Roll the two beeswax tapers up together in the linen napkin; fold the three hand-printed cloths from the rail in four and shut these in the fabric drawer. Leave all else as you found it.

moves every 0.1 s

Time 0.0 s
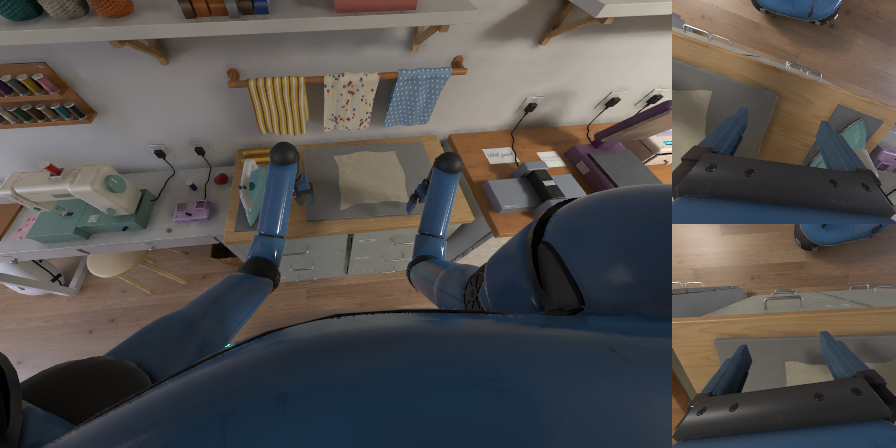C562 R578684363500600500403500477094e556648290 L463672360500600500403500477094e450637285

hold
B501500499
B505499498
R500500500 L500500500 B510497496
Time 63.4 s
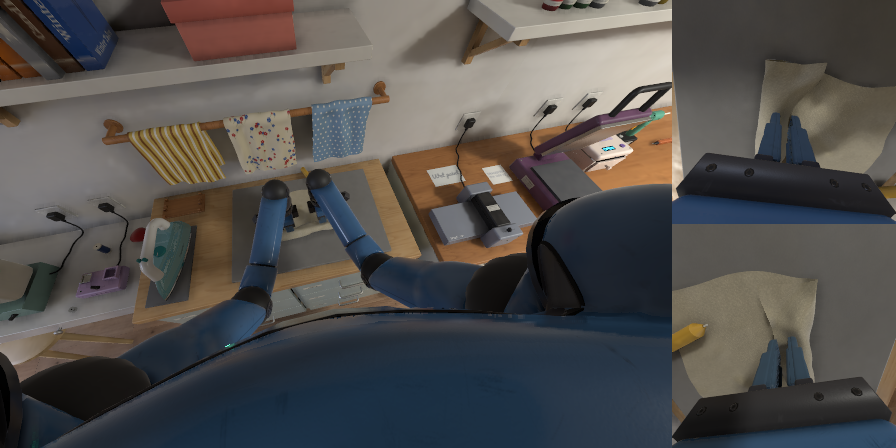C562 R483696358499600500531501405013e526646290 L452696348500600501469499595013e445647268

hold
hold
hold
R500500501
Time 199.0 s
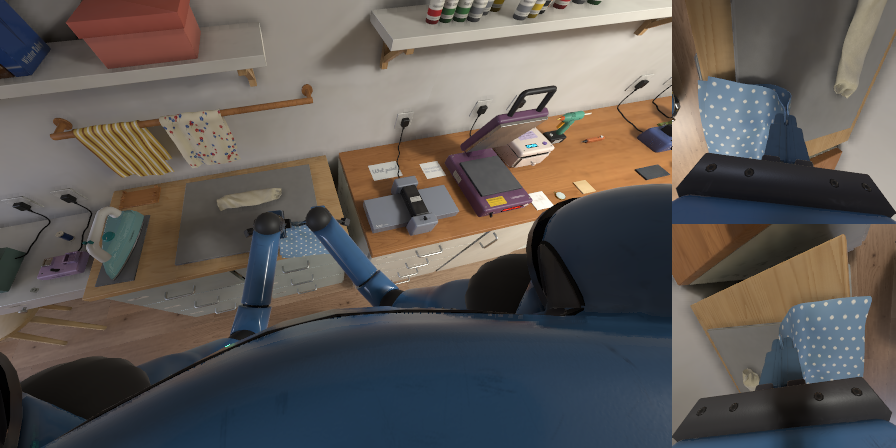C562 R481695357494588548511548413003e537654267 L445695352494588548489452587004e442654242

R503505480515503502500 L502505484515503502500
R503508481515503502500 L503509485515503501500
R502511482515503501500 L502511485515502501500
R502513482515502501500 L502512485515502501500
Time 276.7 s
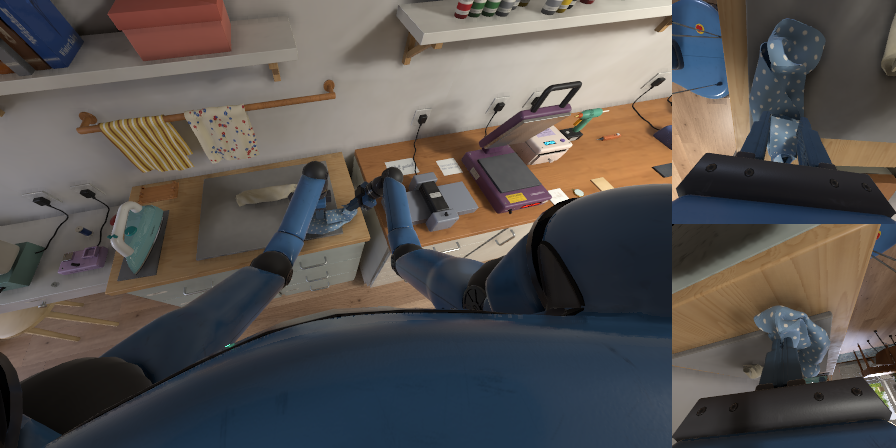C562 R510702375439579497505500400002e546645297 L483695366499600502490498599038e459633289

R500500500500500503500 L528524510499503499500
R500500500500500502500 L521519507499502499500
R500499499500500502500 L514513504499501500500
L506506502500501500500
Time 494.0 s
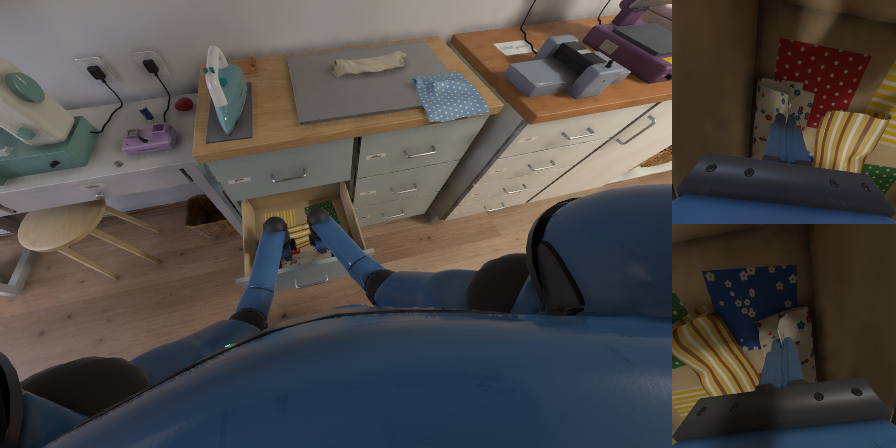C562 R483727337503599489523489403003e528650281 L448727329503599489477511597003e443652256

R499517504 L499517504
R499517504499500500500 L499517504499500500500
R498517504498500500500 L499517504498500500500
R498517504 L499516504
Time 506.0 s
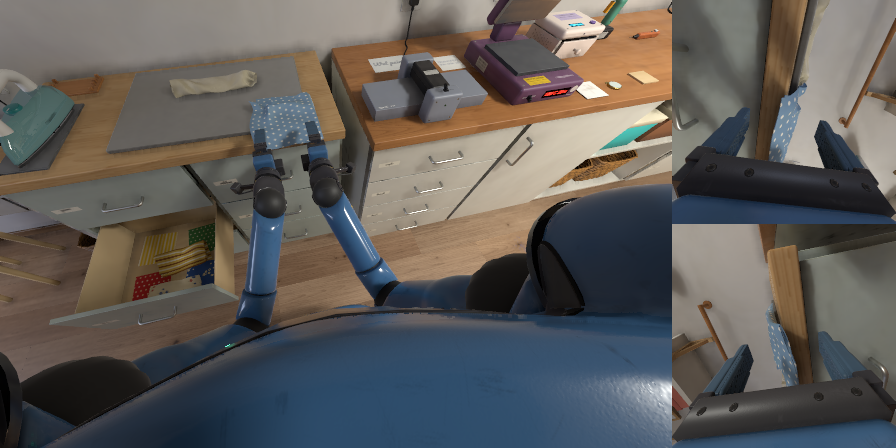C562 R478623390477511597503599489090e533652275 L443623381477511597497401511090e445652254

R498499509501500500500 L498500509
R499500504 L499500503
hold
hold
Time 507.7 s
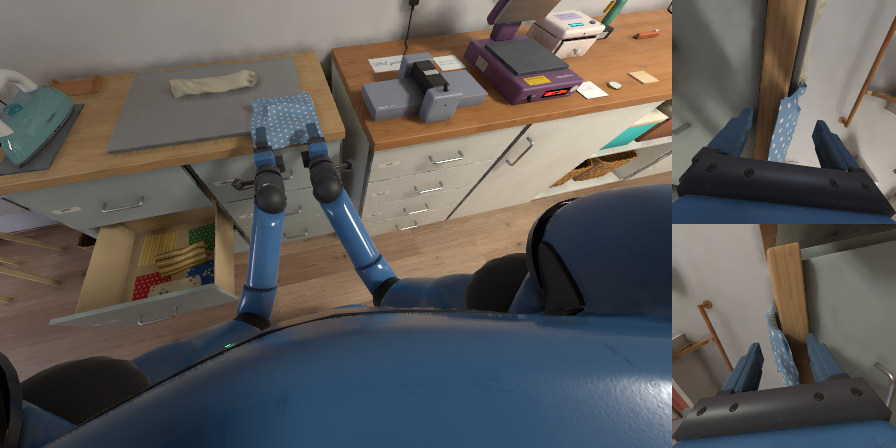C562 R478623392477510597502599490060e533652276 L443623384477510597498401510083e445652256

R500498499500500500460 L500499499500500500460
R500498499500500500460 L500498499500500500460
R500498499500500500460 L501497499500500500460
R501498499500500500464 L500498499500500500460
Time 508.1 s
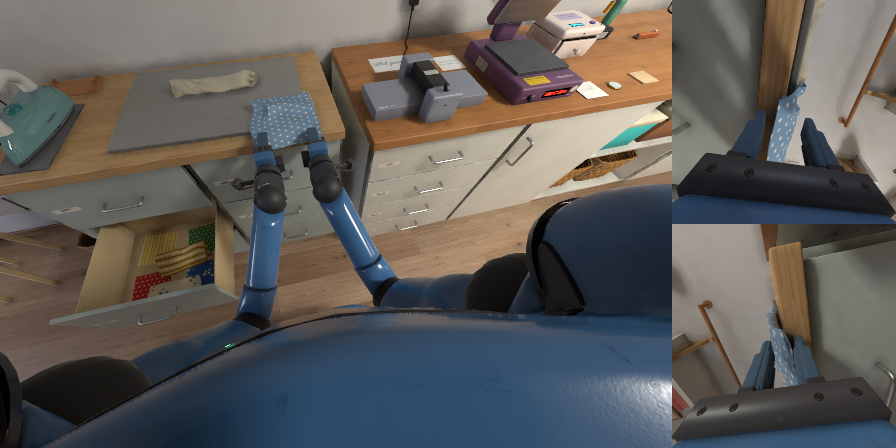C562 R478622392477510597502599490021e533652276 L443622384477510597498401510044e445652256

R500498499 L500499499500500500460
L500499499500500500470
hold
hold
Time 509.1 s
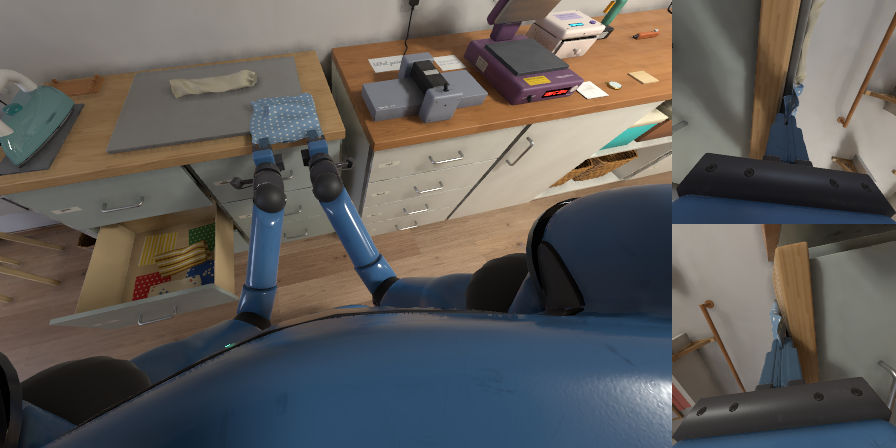C562 R478620391477510597502599490003e533652277 L443620383477510597498401510003e446651256

R500478499 L500478499
R500474498500501499500 L500474498
R501471497 L500471497
R501469497 L501469497
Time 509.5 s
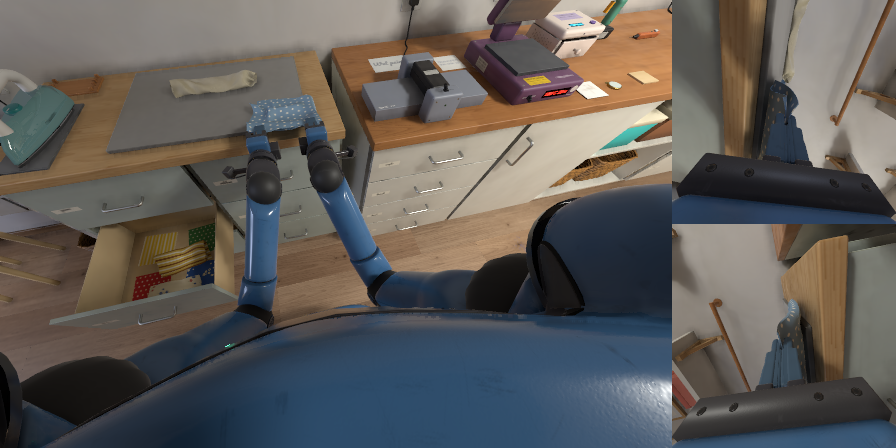C562 R479608391477511597503599490003e529650281 L443608382477511597498401510003e446650261

R501468496 L501468496
R501468496 L500467495
R501468494 L500468494
R501468493499500500500 L501469493499500499500
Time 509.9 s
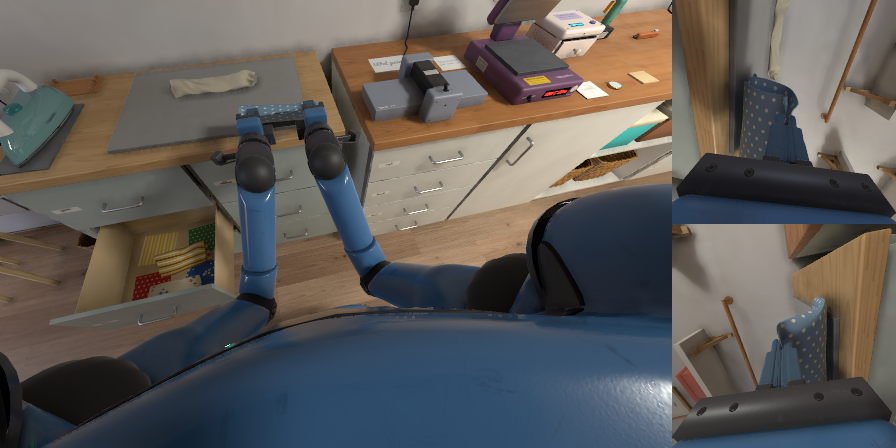C562 R479596389477511597503599490003e525647287 L444596381477510597498401510003e448647269

R501469491 L501469491
R501471489499500500500 L500470489
R501472485498500499500 L500472485498500500500
R501473481497500499500 L501474480497499500500
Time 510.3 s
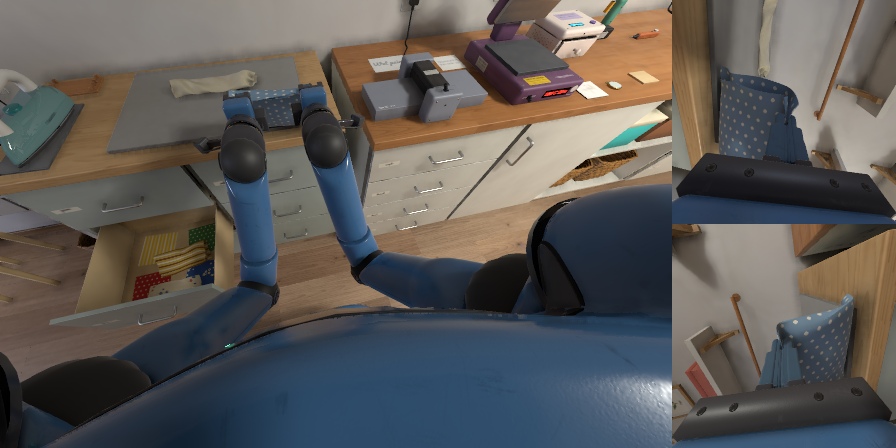C562 R479583384477513596503599487003e518642293 L444583375478513597497401512003e450643277

R501479477497500499500 L501480477497499499500
R501488475496500499500 L501488475496500499500
R501503475494501499500 L501502475494500499500
R500517476493501498500 L500517476493500498500
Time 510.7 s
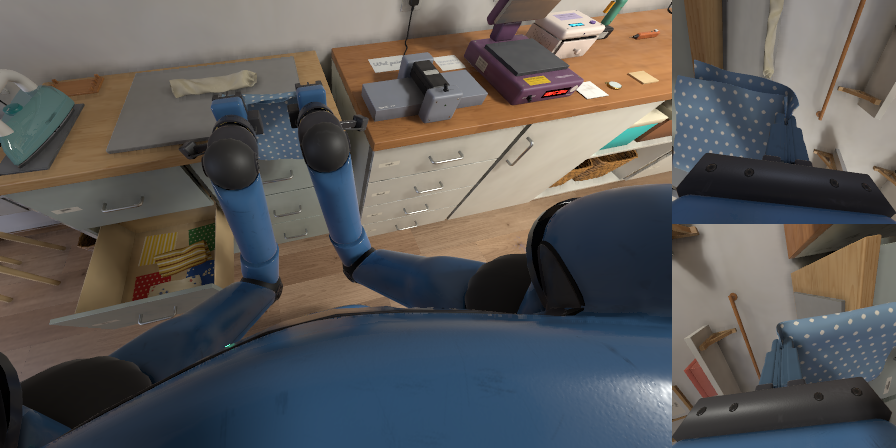C562 R480578373478520595504598481003e513640294 L444578364478519596495402519003e452641279

R500526480493500498500 L500526479493500498500
R500530483493500498500 L500530483492500498500
R499531487492500498500 L499531488492500498500
R499531490492500499500 L499531491493500498500
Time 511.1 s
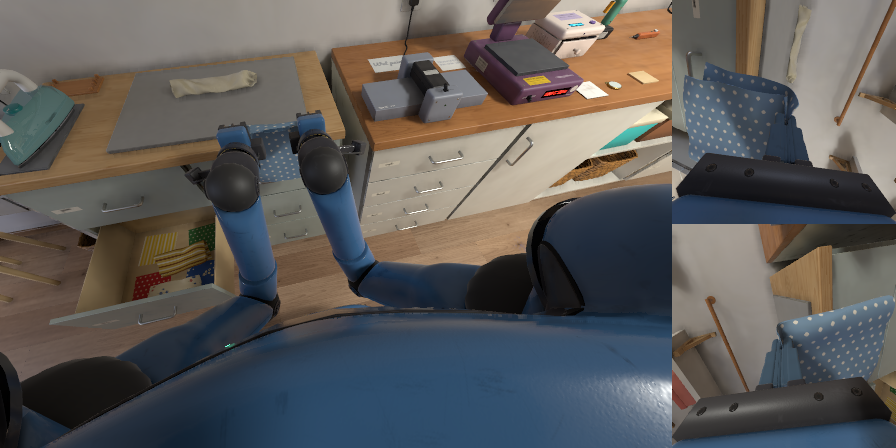C562 R480591365479531593507595470003e516645286 L444591357479531593492405530003e450646271

R498529493493500499500 L498529493493500499500
R498526495494500498500 L498526495494500499500
R499520497495500499500 L499520497495500499500
R500514499497500500500 L500514499497500499500
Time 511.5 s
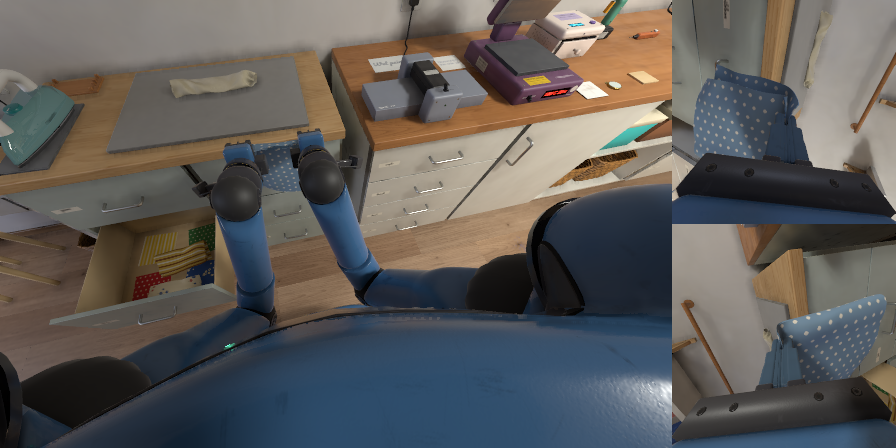C562 R479603363479540589509592461003e520647282 L444603354479540589491408538003e448649264

R500507500 L500507500
L500502500499500500500
R500500500
hold
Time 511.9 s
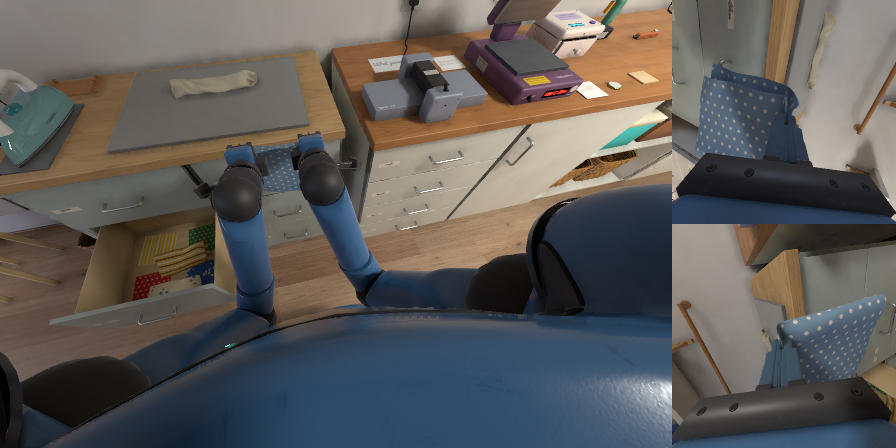C562 R479604363479540589509591461003e521648281 L444604354479541589490409539003e448649263

hold
hold
hold
hold
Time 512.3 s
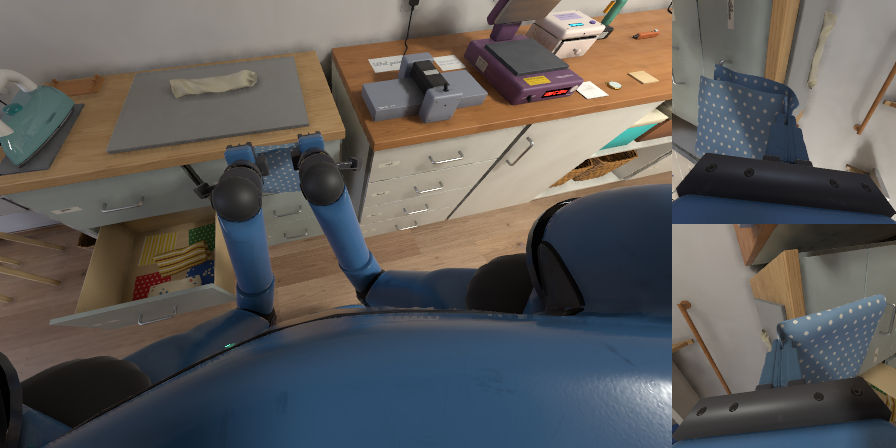C562 R479604363479540589509592461003e521648281 L444604354479541589490409539003e448649263

hold
hold
hold
hold
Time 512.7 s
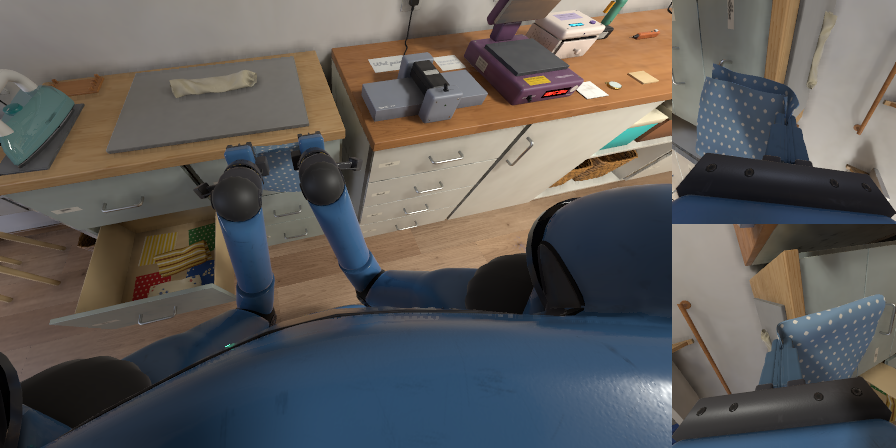C562 R479604363479540589509592461003e521648281 L444604354479541589490409539003e448649263

hold
hold
hold
hold
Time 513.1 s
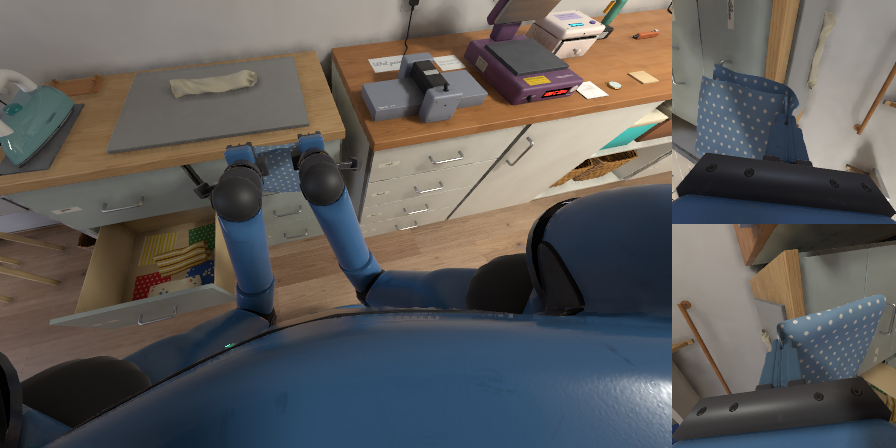C562 R479604363479540589509592461003e521648281 L444604354479541589490409539003e448649263

hold
hold
hold
hold
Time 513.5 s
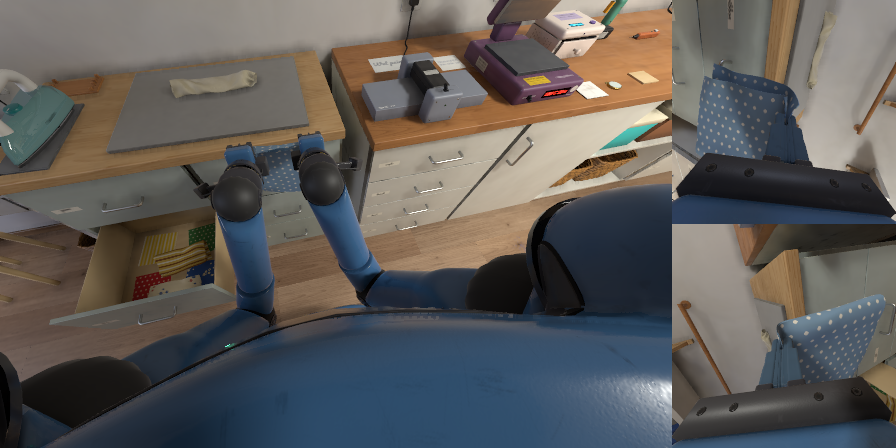C562 R479604363479540589509592461003e521648281 L444604354479541589490409539003e448649263

hold
hold
hold
hold
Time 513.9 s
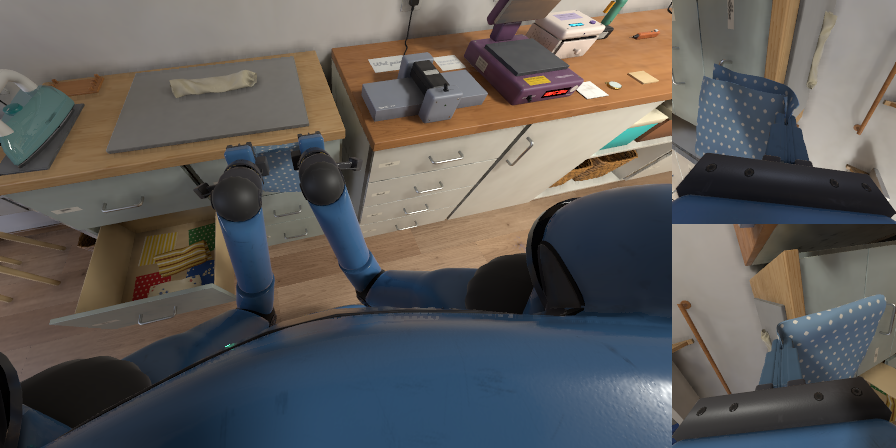C562 R479604363479540589509592461003e521648281 L444604354479541589490409539003e448649263

hold
hold
hold
B500503500
B500510500
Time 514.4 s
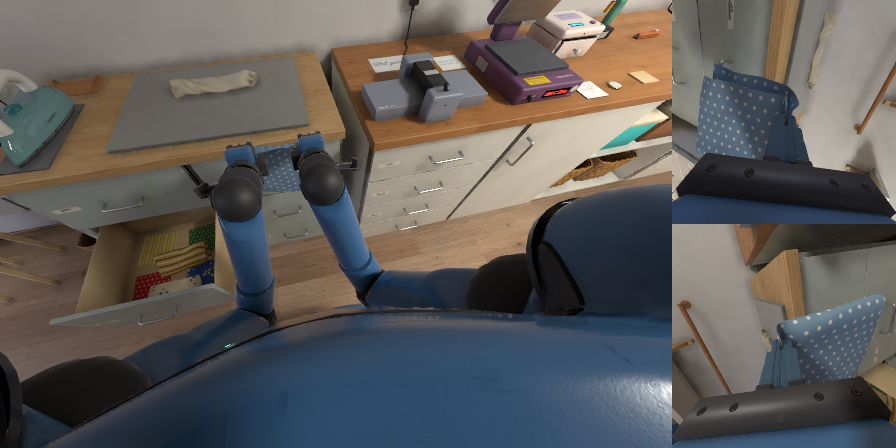C562 R479604363479540589509592461003e521648281 L444604354479541589491409539003e447649263

R499499499499500499500 B500518500
B500525500
B500531500
R499500500 B500537500
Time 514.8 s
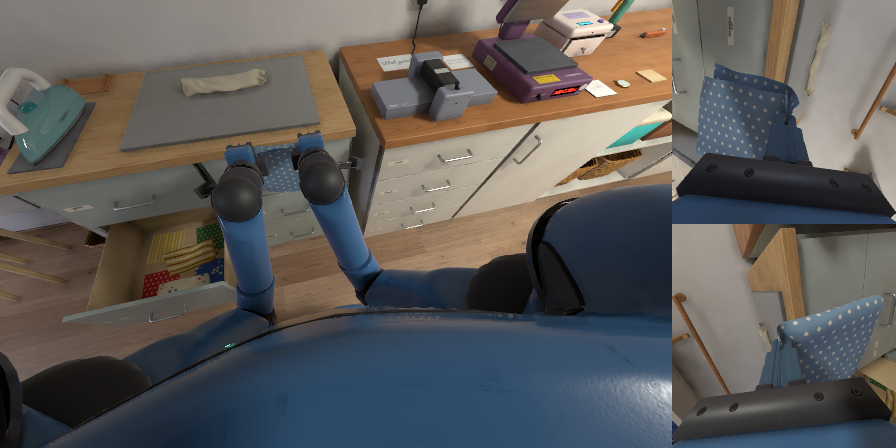C562 R479604362480541589509591460003e521648281 L444604354479541589490409539003e448649263

B500543500
B500548500
B500552500
B501556500
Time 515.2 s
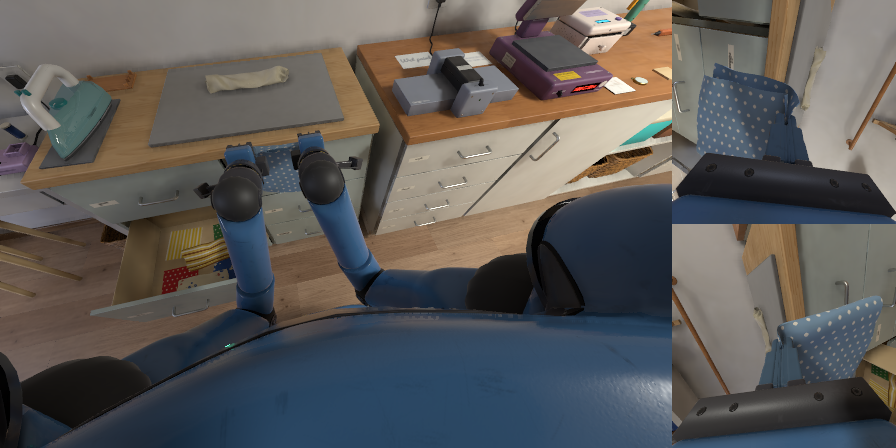C562 R479604363480541589509591460003e521648281 L444604354479541589490409539003e448649263

B501560500
B500562500
B500564500
B500564500
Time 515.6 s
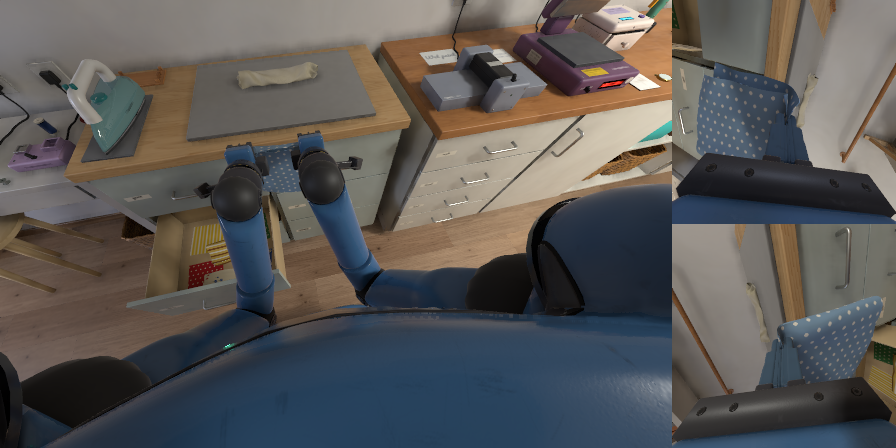C562 R479604363480541589509591460003e521648281 L444604354479541589490409539003e448649263

B500565500
B500564500
B501563500
B501561500
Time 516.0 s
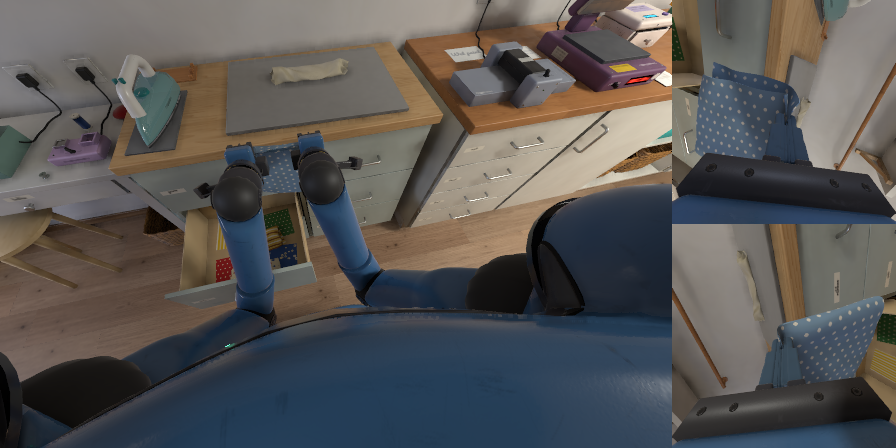C562 R479604363480541589510591460003e518648281 L444604354479541589490409539003e445649262

B500559500
B500555500
B500550500
B500546500
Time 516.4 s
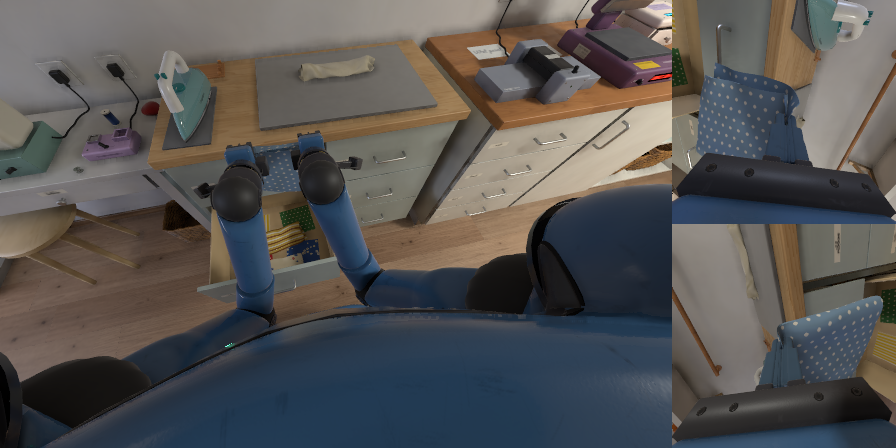C562 R479604363480541589510591460003e521648282 L444604354479541589490409539003e448649263

B500541500
B501535500
B500528500
B500522500
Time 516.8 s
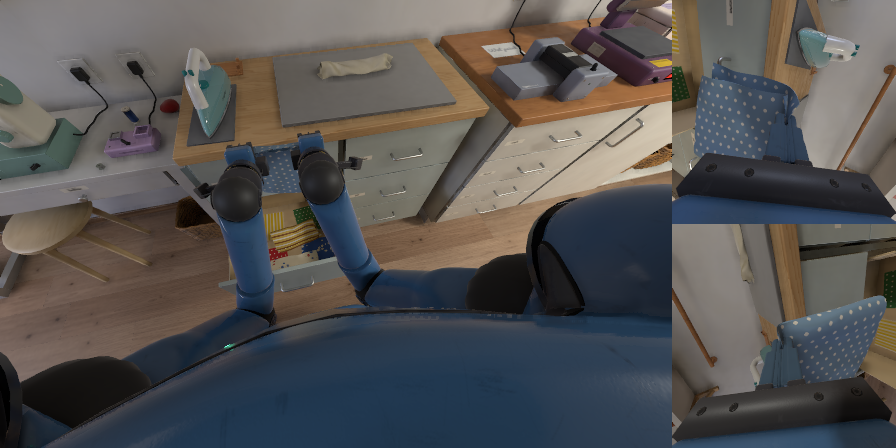C562 R479604363480541589510591460003e520648281 L444604354479541589490409539003e447649263

B500515500
B500508500
hold
hold
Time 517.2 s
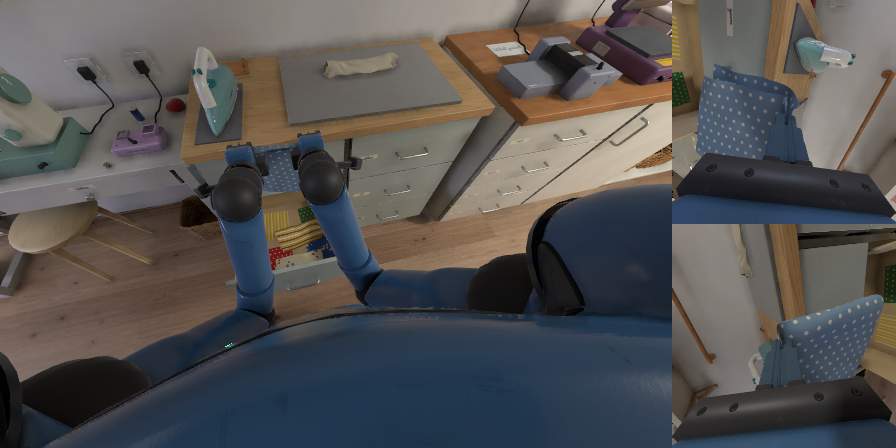C562 R479604363480541589510591460003e521648281 L444604354479541589490409539003e448649263

hold
hold
hold
hold
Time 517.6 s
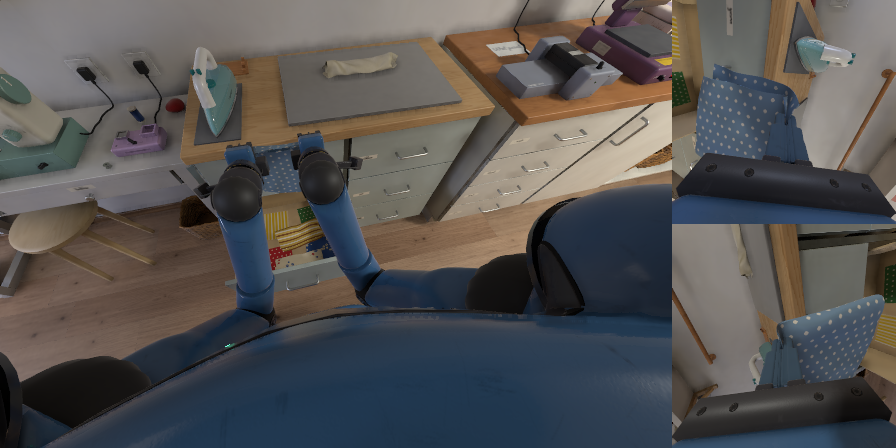C562 R479604363480541589510591460003e521648281 L444604354479541589490409539003e448649263

hold
hold
R500501500 L500502500
R500508500e500508500 L500508500e500508500
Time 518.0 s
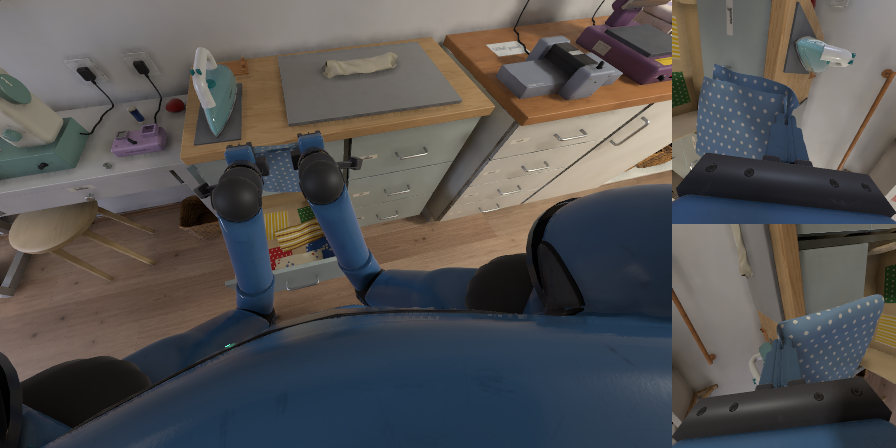C562 R479604363480541589509591460003e521648281 L444604354479541589490409539003e448649262

R500516500e500517500 L500516500e500517501
R500522500e501522499 L500521500e500521499
R500524500e503522497 L500523500e499522496
R500522500e502521498 L500522500e499521497
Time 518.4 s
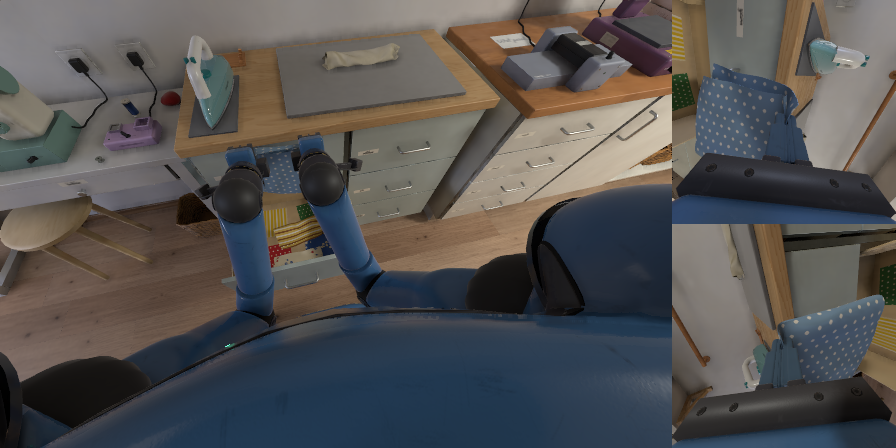C562 R479605363480541589510591460003e522648280 L444605354479541589490409539003e448650261

R500518499e499519501 L500518499e500519501
R500512500e495516505 L500512499e501516507
R500504500
hold
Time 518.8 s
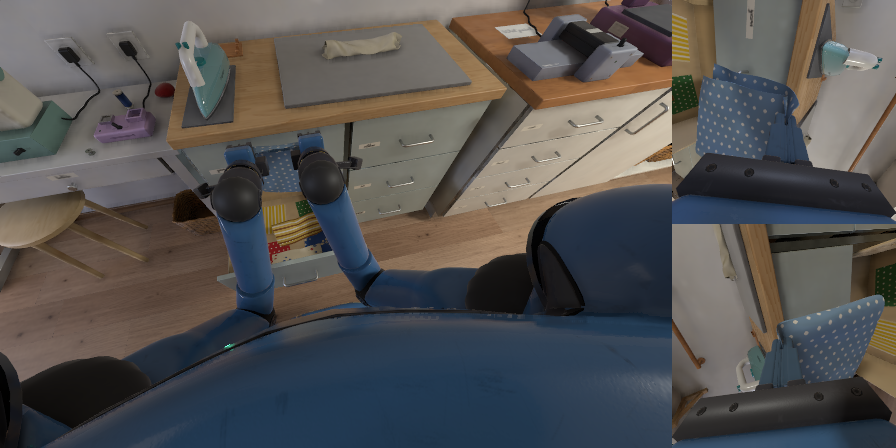C562 R479604363480541589509591460003e521648281 L444604354479541589490409539003e448649263

hold
hold
hold
hold
hold
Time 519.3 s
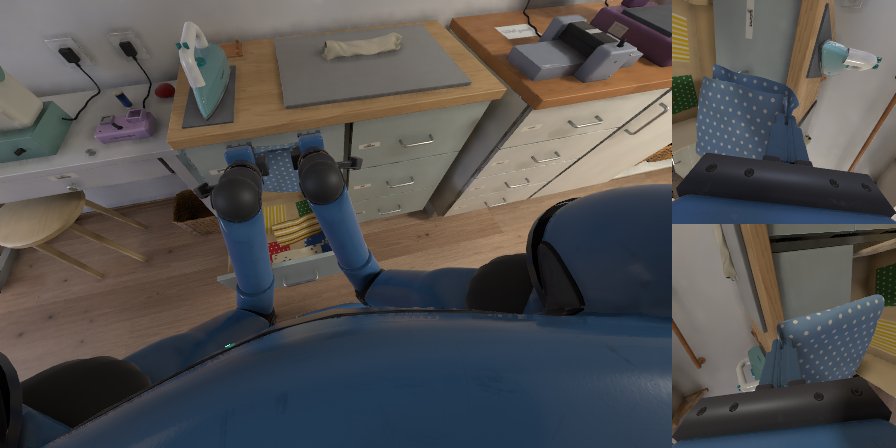C562 R479604363480541589509591460003e521648281 L444604354479541589490409539003e448649263

hold
R498509499498500500500 L498508500498500500500
R495519499496500499500 L495518499495500499500
R493526499493499498500 L493526499493500498500
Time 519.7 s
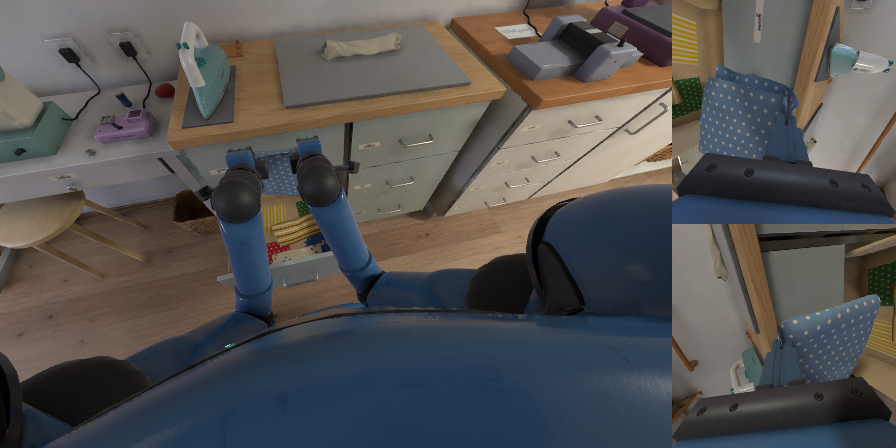C562 R477609362480545587510589456003e522648280 L442609354480545587490411544003e447650261

R493532499491499498500 L493532499491500498500
R493537500490500498500 L493537500490500498500
R493539501489500498500 L492539501489500497500
R493539502489500497500 L493539502489500497500
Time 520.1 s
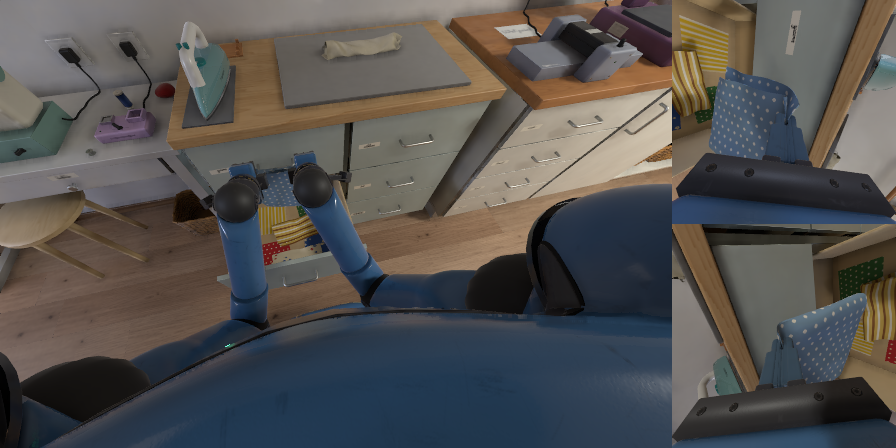C562 R474626363481559579514581443003e524649278 L439626354482559579486419557003e444652256

R493539503489500497500 L493539503489500498500
R493540505489500498500 L493539505489500498500
R494539507489500498500 L494539506489500497500
R494538507489500497500 L495539507489500497500
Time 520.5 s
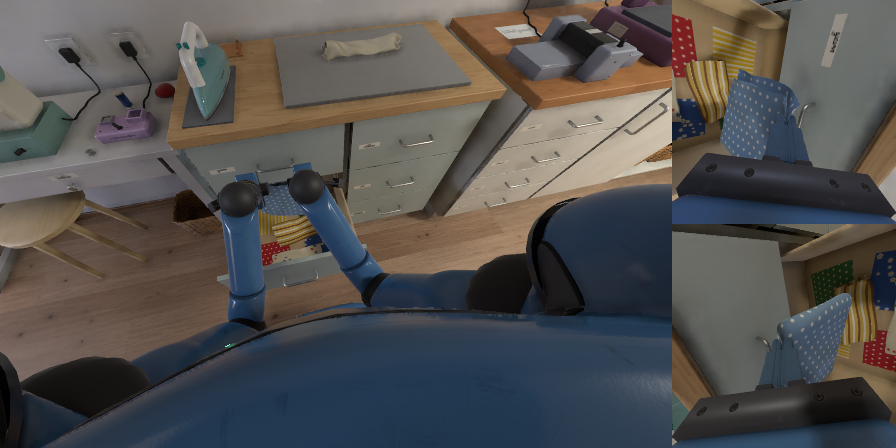C562 R471644365484572568516570430003e525649279 L436644357484572568483430570003e443652255

R494538507489500497500 L494538508489500498500
R495538508489500498500 L494538508489500498500
R495537509490500498500 L495537508490500497500
R496533508491500498500 L496533508491500498500
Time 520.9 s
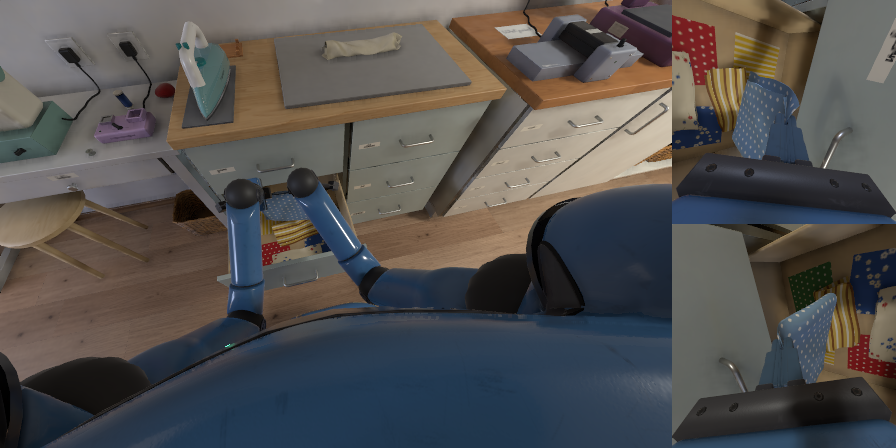C562 R469661369488582555519557420003e524648282 L434661361487582555481443580003e442651258

R496528506492499499500 L496528507493500499500
R497521505495499499500 L497521505495500498500
R499514504497500499500 L499514503496500499500
R500506502 L500506502
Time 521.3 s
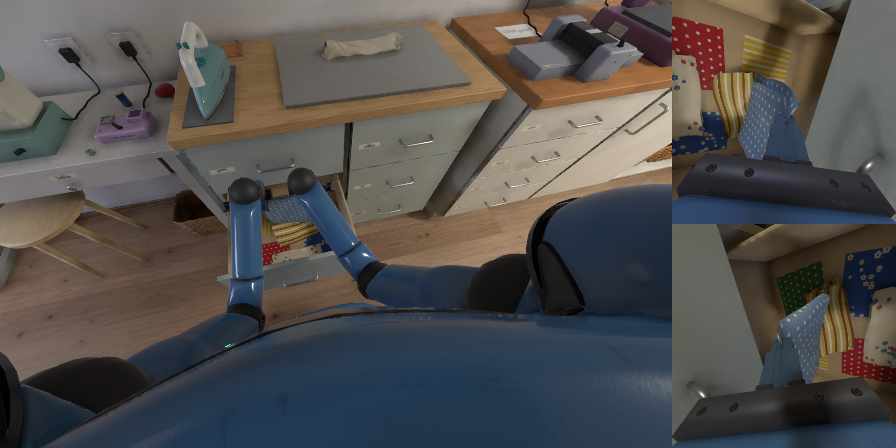C562 R468670371489586549520550416003e523647285 L433670363488587549480450584003e441650261

R500501500499500500500 L500501500
hold
hold
L500500500
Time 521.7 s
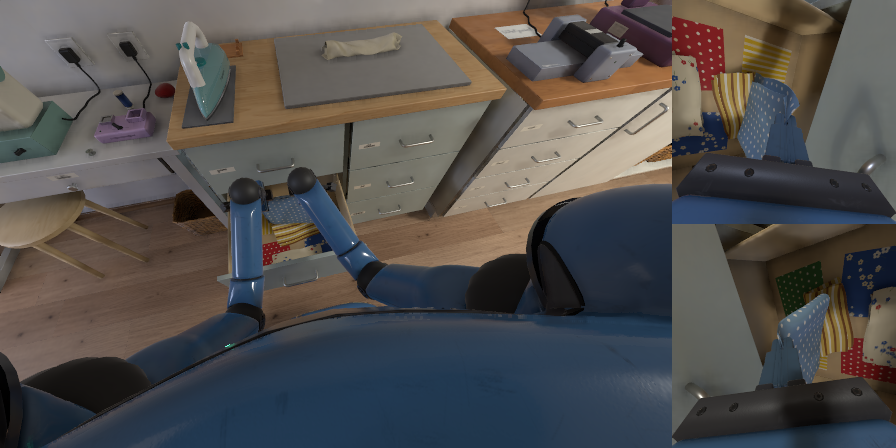C562 R468670371488587549520550416003e523647285 L433670363488586549481450584003e441650261

hold
hold
hold
hold
hold
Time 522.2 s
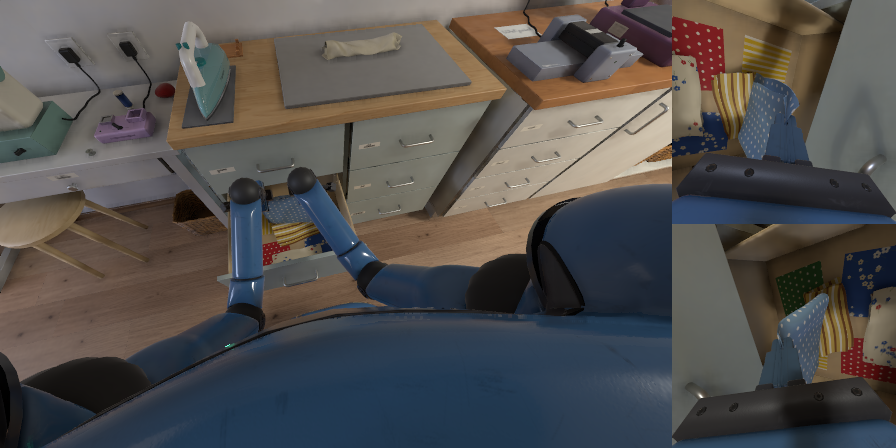C562 R468670371488587549520550416003e522647285 L433670363488586549481450584003e441650261

R500504500 L500504500
R500509499 L500509500500499499500
R500512498 L500512499
R500513498 L501513497
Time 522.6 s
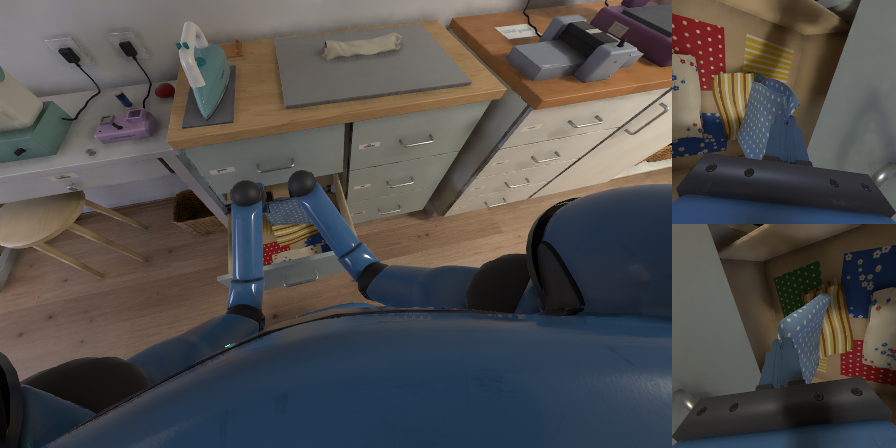C562 R468672371488587549520550416003e523647284 L433672363489587549479450584003e441651259

R501511496 L501511496499501500500
R501509493 L502508494
R502507489498500500500 L503506489498500500500
R504505485497500499500 L504505484497500499500
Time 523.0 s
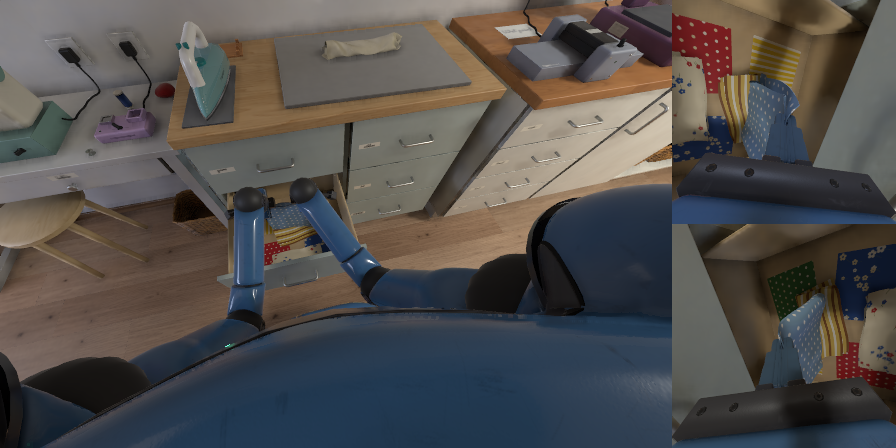C562 R468678368489587548520549415003e525649282 L433677360489587547480451585003e441652256

R504504483497500499500 L504504483497500499500
R504504482496500499500 L504505482496500499500
R504505482493500498500 L504505482494500499500
R504506483492500498500 L504506483492500498500
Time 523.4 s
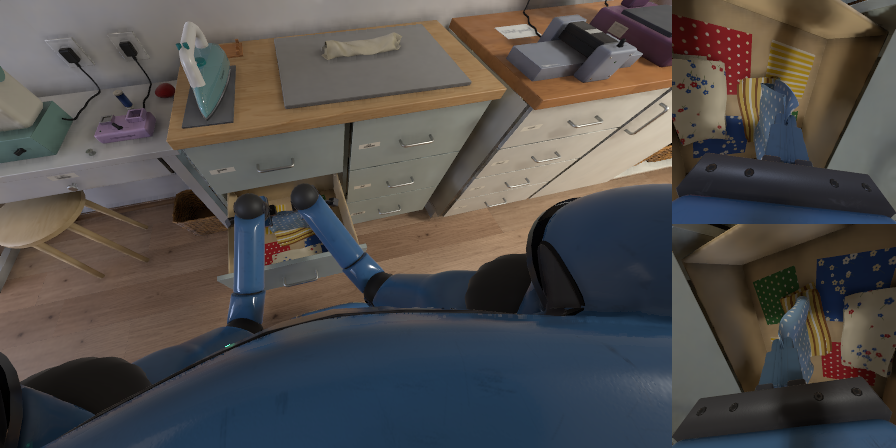C562 R470680360490590542521543412003e527650279 L435680352490590542479457588003e441653252

R504506483491500498500 L504506484490500497500
R504506483490500498500 L504506483490500498500
R504505484490500498500 L504506483490500498500
R504506483490500498500 L504506483490500498500
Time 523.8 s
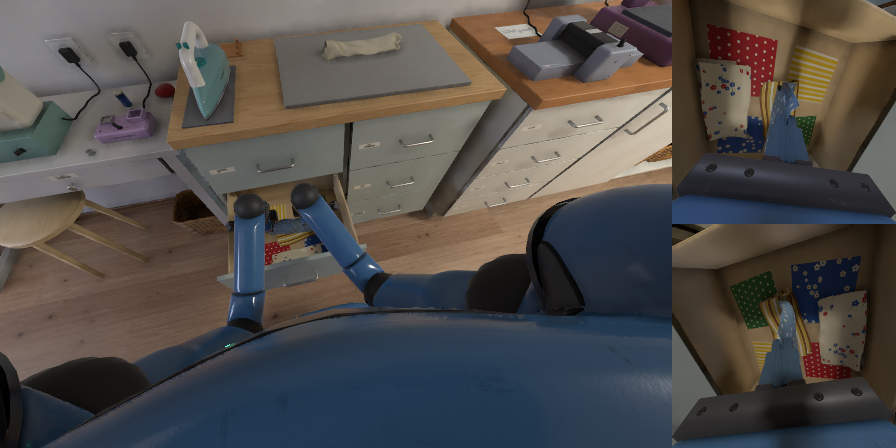C562 R472682353493596528522529407003e527650279 L437682344494596528478471593003e441653252

R504507484491500497500 L504506484491500498500
R504508485491500497500 L504507485491500498500
R502509489491500498500 L502509489491500498500
R501510494491500498500 L501511494491500498500
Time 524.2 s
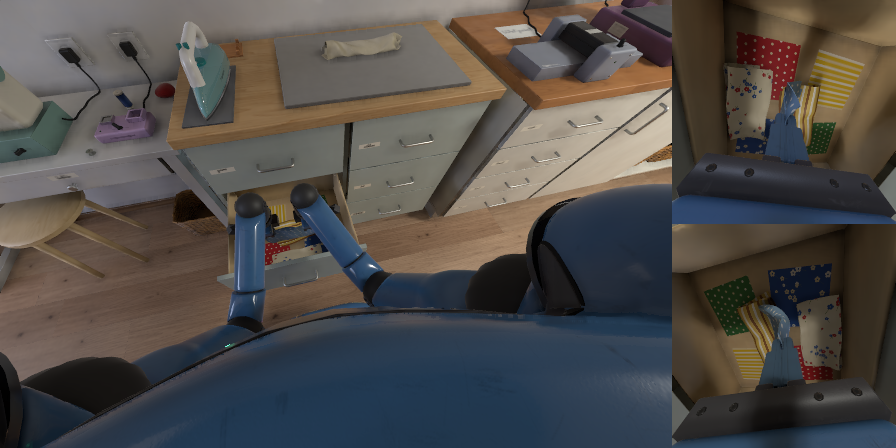C562 R473686346497599515523516404003e526650280 L438686338497599515477485596003e441652254

R501511497492500498500 L501512497492500498500
R501512499493500499500 L501511499494500498500
R501509500495500499500 L500509499495500498500
R500506499497500499500 L500507500497500499500
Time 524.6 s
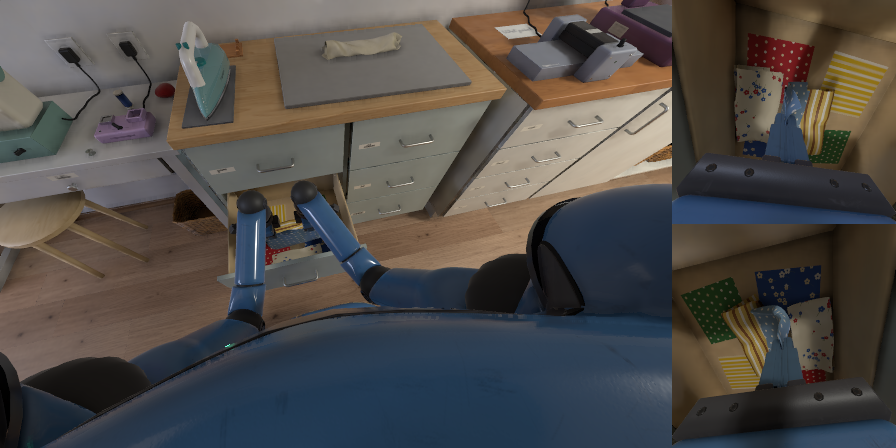C562 R474691346499600505523505403003e524648283 L439691337500600504477496597003e441651257

R500504499
hold
hold
L500500499499500500500
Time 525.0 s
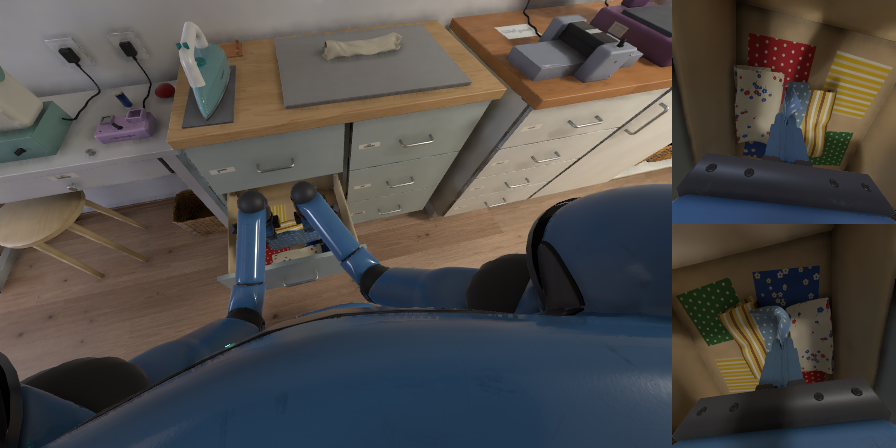C562 R474692345499600504523504403003e524648283 L439692337500600504477496597003e441651257

hold
hold
hold
R500503500498500500500 L500504500499500500500
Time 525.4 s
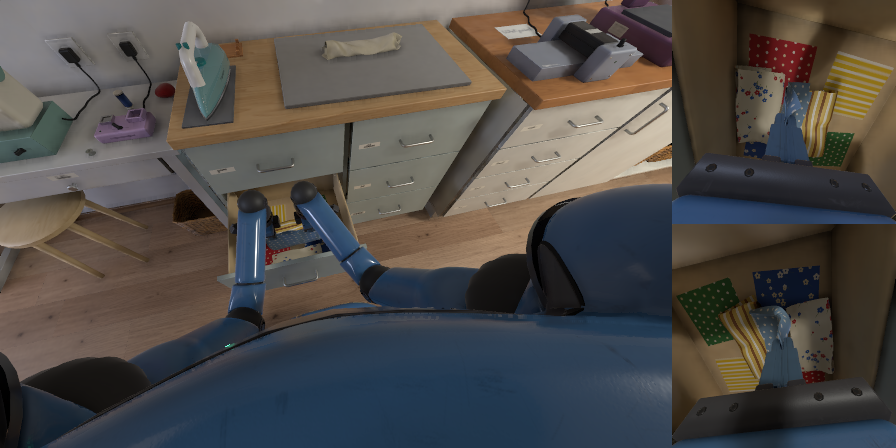C562 R474692345499600504523504403003e524648283 L439692337500600503477497597003e441651258

R500508500496501500500 L500508500498500500500
R500512501495501499500 L500512500496500499500
R500514501496500499500 L499515501496500499500
R500516501496500499500 L499516501496500499500
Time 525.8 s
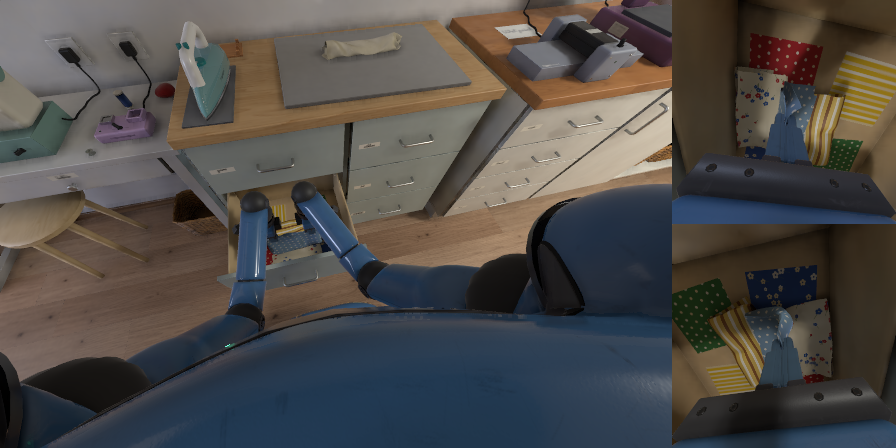C562 R474697346501600497523497403003e523647285 L439697337501600498477502597003e441651260

R500517501496500499500 L500516501496500499500
R499517503497499500500 L499517503497499499500
R498517505497499500500 L498517504497499499500
R498516507 L498516506498499500500
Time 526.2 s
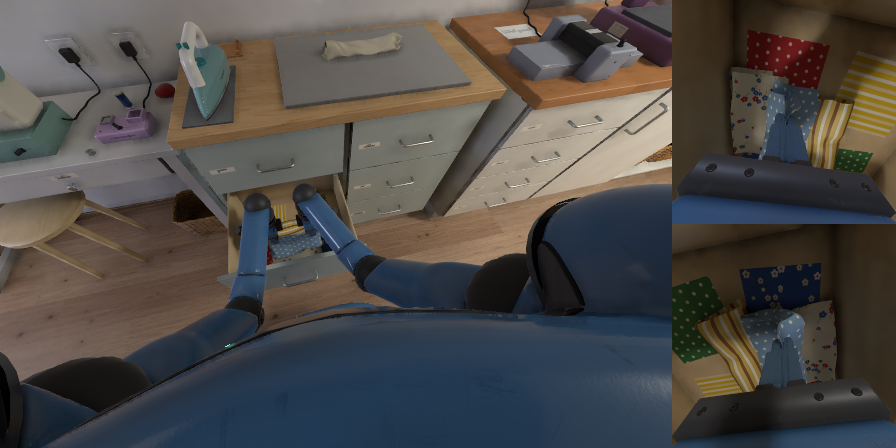C562 R473705347502600492523491403003e521645289 L438705339502600492476508597003e440649263

R498515509498499499500 L499516507498499500500
R498516508498499499500 L499515507498499499500
R498515509498499500500 L498515508498499499500
R498515509498499500500 L498515508498499500500
